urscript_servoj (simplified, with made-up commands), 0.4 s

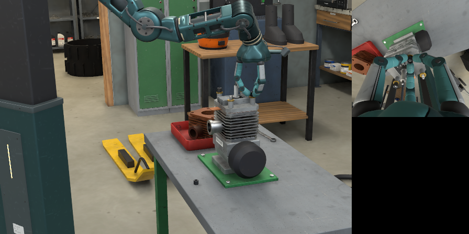R joints 66 41 62 35 -83 120, 360 -470 259, -1 0 -100, -100 6 1, 14, tips 0 -16 151, 13 7 151, -13 7 152. Torso joints 828. Base. Camera -1030 -1164 664, 78 55 -30, 57 -82 -3
servoj([1.1450, 0.7097, 1.0823, 0.6026, -1.4513, 2.0906])
rq_move(231)
set_thumb([0.000, -0.016, 0.151])
set_index([0.013, 0.007, 0.151])
set_middle([-0.013, 0.007, 0.152])
set_torso([0.828])
set_base([0.000, 0.000, 0.0000])

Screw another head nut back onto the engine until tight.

servoj([1.1643, 0.8367, 0.8271, 0.7029, -1.6315, 1.6401])
rq_move(255)
set_thumb([0.000, -0.006, 0.147])
set_index([0.001, 0.000, 0.144])
set_middle([0.001, -0.001, 0.144])
set_base([0.000, 0.000, 0.0001])
